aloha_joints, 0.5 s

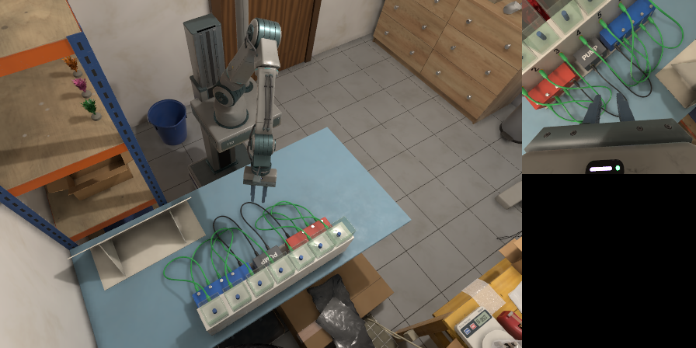R joints -30 24 -52 113 19 31 5, 553 -150 231, 30 -25 -92, -59 -81 3, 27. Torso joints 510. Base. Camera 1020 -444 1266, -45 29 -84, 52 85 2
[-0.519, 0.423, -0.906, 1.978, 0.340, 0.541, 0.086, 0.25, 0.510, 0.000, 0.000, 0.000]

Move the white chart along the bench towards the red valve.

[-0.467, 0.685, -1.199, 1.670, 0.221, 1.053, 0.448, 0.36, 0.509, 0.000, 0.000, 0.000]
